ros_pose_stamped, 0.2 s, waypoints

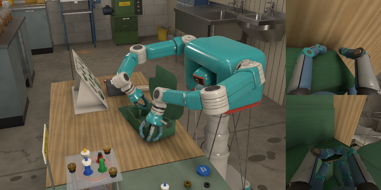R 418 -80 61, -58 7 -81, -59 65 47, 0, tips 0 -6 120, 9 0 123, 0 6 122, -7 0 122. L 500 152 29, 37 3 -93, 37 91 17, 37, tips 0 25 123, 28 0 124, 0 -25 123, -23 0 123. Base. Camera 911 1197 777, -32 -85 -43, -93 37 -3
right_pose: {position: {x: 0.4176, y: -0.0804, z: 0.0610}, orientation: {x: 0.387, y: -0.870, z: -0.155, w: 0.265}}
right_gripper: {position: 0.0000}
right_thumb: {thumb_x: 0.0000, thumb_y: -0.0064, thumb_z: 0.1202}
right_index: {index_x: 0.0088, index_y: 0.0000, index_z: 0.1232}
right_middle: {middle_x: 0.0000, middle_y: 0.0063, middle_z: 0.1217}
right_ring: {ring_x: -0.0067, ring_y: 0.0000, ring_z: 0.1222}
left_pose: {position: {x: 0.4999, y: 0.1517, z: 0.0288}, orientation: {x: 0.201, y: 0.961, z: 0.052, w: 0.181}}
left_gripper: {position: 0.0367}
left_thumb: {thumb_x: 0.0000, thumb_y: 0.0247, thumb_z: 0.1234}
left_index: {index_x: 0.0282, index_y: 0.0000, index_z: 0.1243}
left_middle: {middle_x: 0.0000, middle_y: -0.0254, middle_z: 0.1233}
left_ring: {ring_x: -0.0235, ring_y: 0.0000, ring_z: 0.1231}
base: {forward: 0.0000, left: 0.0000, turn_left: 0.000}

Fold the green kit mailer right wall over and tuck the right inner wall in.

right_pose: {position: {x: 0.4182, y: -0.0792, z: 0.0597}, orientation: {x: 0.388, y: -0.869, z: -0.160, w: 0.261}}
right_thumb: {thumb_x: -0.0010, thumb_y: 0.0196, thumb_z: 0.0972}
right_index: {index_x: -0.0293, index_y: 0.0010, index_z: 0.0852}
right_middle: {middle_x: -0.0020, middle_y: -0.0327, middle_z: 0.0707}
right_ring: {ring_x: 0.0312, ring_y: 0.0010, ring_z: 0.0813}
left_pose: {position: {x: 0.4996, y: 0.1524, z: 0.0352}, orientation: {x: 0.201, y: 0.963, z: 0.048, w: 0.171}}
left_gripper: {position: 0.0376}
left_thumb: {thumb_x: 0.0000, thumb_y: 0.0249, thumb_z: 0.1233}
left_index: {index_x: 0.0277, index_y: 0.0000, index_z: 0.1233}
left_middle: {middle_x: 0.0000, middle_y: -0.0262, middle_z: 0.1233}
left_ring: {ring_x: -0.0235, ring_y: 0.0000, ring_z: 0.1233}
base: {forward: 0.0000, left: 0.0000, turn_left: 0.001}
